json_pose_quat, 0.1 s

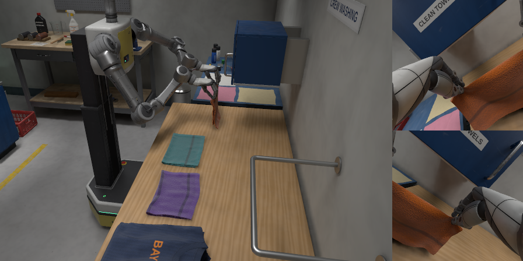R 646 -40 1009, 45 0 -89, 89 0 45, 0, tips 17 41 135, 24 58 136, 6 56 137, -12 51 131. L 646 177 1009, 45 0 -89, -89 0 -45, 0, tips 17 -42 135, 26 -55 136, 9 -55 135, -12 -51 131. Base. Camera 775 -1695 1749, -12 85 -51, 99 14 1
{"right": {"position": [0.646, -0.040, 1.009], "rotation": [0.166, 0.687, 0.688, 0.165], "gripper": 0.000, "thumb": [0.017, 0.041, 0.135], "index": [0.024, 0.058, 0.136], "middle": [0.006, 0.056, 0.137], "ring": [-0.012, 0.051, 0.131]}, "left": {"position": [0.646, 0.177, 1.009], "rotation": [0.163, -0.688, 0.688, -0.166], "gripper": 0.000, "thumb": [0.017, -0.042, 0.135], "index": [0.026, -0.055, 0.136], "middle": [0.009, -0.055, 0.135], "ring": [-0.012, -0.051, 0.131]}, "base": [0.000, 0.000, 0.000]}

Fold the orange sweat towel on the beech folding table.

{"right": {"position": [0.647, -0.047, 1.001], "thumb": [0.021, 0.079, 0.117], "index": [0.021, 0.036, 0.126], "middle": [0.006, 0.043, 0.129], "ring": [-0.012, 0.052, 0.131]}, "left": {"position": [0.647, 0.169, 1.002], "rotation": [0.167, -0.687, 0.687, -0.167], "thumb": [0.022, -0.079, 0.117], "index": [0.020, -0.034, 0.126], "middle": [0.006, -0.044, 0.130]}}
